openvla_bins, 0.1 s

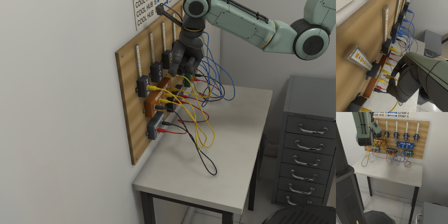R 20 -107 1105, -38 90 22, 38 -7 92, 0, tips 23 45 128, 24 69 130, 8 54 75, -14 52 67. Base. Camera 780, -6 -85 -53

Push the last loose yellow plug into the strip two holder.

128 128 128 128 128 128 0 128 125 131 128 130 130 128 128 128 128 128 128 128 128 128
